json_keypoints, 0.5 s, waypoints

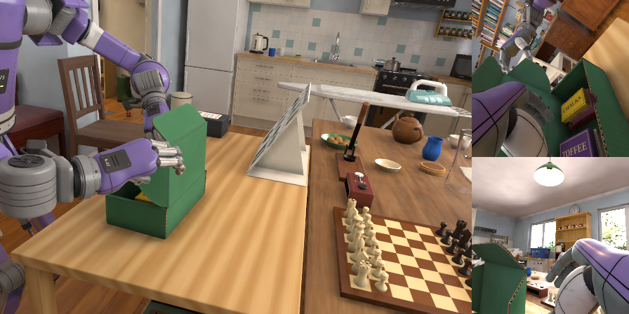R 608 -182 964, 13 82 -56, 69 33 64, 47, tips 15 16 124, 21 78 125, 4 78 125, -12 79 122. L 517 33 894, 46 -4 -88, -31 93 -20, 60, tips 20 -10 125, 21 -84 125, 4 -85 125, -13 -85 122. Base. Camera 879 -706 1230, -22 91 -36, 96 27 11
{"right": {"points": [592.3, -280.4, 1031.1, 584.9, -193.5, 942.2, 631.3, -171.4, 985.0], "thumb": [15.1, 15.9, 124.4], "index": [20.6, 77.7, 125.0], "middle": [4.1, 77.9, 125.1], "ring": [-12.5, 78.6, 121.5]}, "left": {"points": [461.2, 36.8, 1000.0, 504.6, 69.7, 885.8, 529.3, -4.6, 901.8], "thumb": [19.8, -9.7, 124.8], "index": [21.2, -84.4, 125.3], "middle": [3.9, -84.7, 125.1], "ring": [-12.9, -84.8, 122.0]}, "base": [0.0, 0.0, 0.000]}

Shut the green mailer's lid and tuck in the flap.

{"right": {"points": [592.9, -280.5, 1030.2, 585.2, -193.5, 941.4, 631.6, -171.4, 984.2], "thumb": [15.0, 15.8, 124.8], "index": [20.6, 77.8, 125.0], "ring": [-12.5, 78.7, 121.5]}, "left": {"points": [449.4, 177.7, 1033.4, 491.4, 176.7, 916.3, 525.1, 130.1, 947.0], "thumb": [15.4, -18.1, 124.3], "index": [21.2, -75.8, 125.3], "middle": [3.9, -78.1, 125.1], "ring": [-12.9, -78.7, 122.0]}, "base": [0.0, -0.2, 0.000]}
